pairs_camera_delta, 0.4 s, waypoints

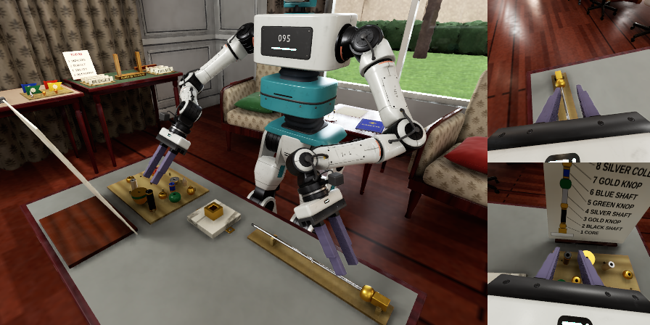R -310 49 914, -50 86 -6, -68 -35 65, 45. L 236 237 633, 38 92 -12, -77 24 -60, 40. Camera 604, -1 -88 -48

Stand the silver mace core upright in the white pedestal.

R: position x=+0 y=+0 z=+0 | L: position x=+10 y=+4 z=+9 rotation rx=+2.1 ry=-4.6 rz=-7.3
